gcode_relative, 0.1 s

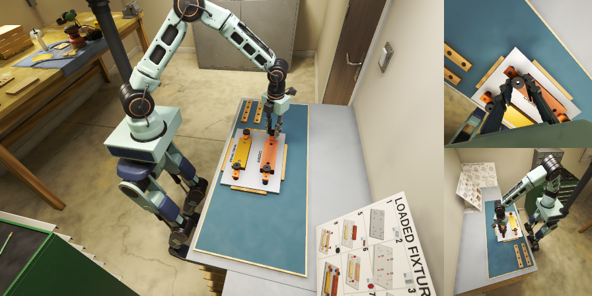R 517 169 90, 1 1 -100, 85 -53 0, 30. Base. Camera 550 -608 786, -23 66 -72, 96 25 -8

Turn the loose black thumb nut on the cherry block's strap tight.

G91 G1 X0.5 Y-0.9 Z-0.5 A-0.2 B0.0 C1.6 S45.1
